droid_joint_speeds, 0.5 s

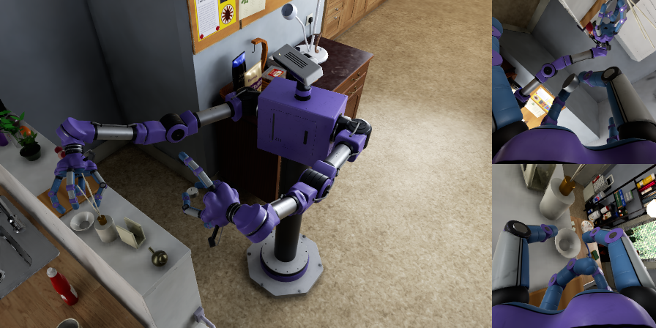R joints 86 29 31 89 -107 68, 864 -469 69, 65 55 -52, 65 -76 0, 90, tips 0 -54 179, 35 0 179, 0 55 179, 26 0 113. L joints 88 -8 33 -146 128 -17, 702 -98 176, -23 -94 -26, 97 -24 1, 32, tips 0 26 178, 140 0 161, -1 -26 179, -140 0 161. Camera 1283 409 1055, -62 -34 -71, -47 88 -1

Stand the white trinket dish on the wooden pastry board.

[-0.07, -0.02, 0.07, -0.05, 0.06, 0.04, 0.54, 0.000, 0.000, 0.000, 0.000, 0.000, 0.000, 0.000, 0.000, 0.000, 0.000, 0.000, 0.000, 0.00, 0.00, 0.01, 0.00, 0.00, 0.00, 0.91, 0.000, 0.000, 0.000, 0.000, 0.000, 0.000, 0.000, 0.000, 0.000, 0.000, 0.000, 0.000]
